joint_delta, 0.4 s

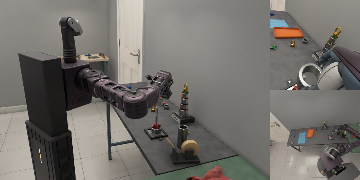R joints 97 105 -89 124 102 -56 19, 359 -325 1017, -4 37 -93, 100 10 0, 31, tips 14 10 105, 13 68 105, 5 38 52, -9 36 47, -18 35 43. Torso joints 640. Base. Camera -556 -993 1478, 69 64 -34, 68 -74 1

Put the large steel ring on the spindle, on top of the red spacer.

R487465485496493527499485t501525495i503476495m500500500r500500500l500500500 B500500500
